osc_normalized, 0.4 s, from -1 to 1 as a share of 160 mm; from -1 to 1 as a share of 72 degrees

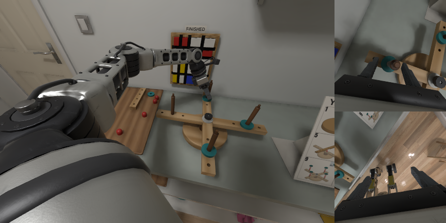R 363 -179 269, 0 0 -100, 0 -100 0, 110. L 604 326 132, 35 -36 -87, -72 -70 0, 63. Base. Head 49 41. Camera 95 63 470, 49 57 -66, 76 -65 0

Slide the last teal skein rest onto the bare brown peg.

[0.000, 0.000, 0.000, 0.000, 0.000, 0.000, -1.00, -0.315, 0.356, 0.077, 0.001, -0.002, 0.128, -0.15, 0.000, 0.000, 0.000, 0.000, 0.000]
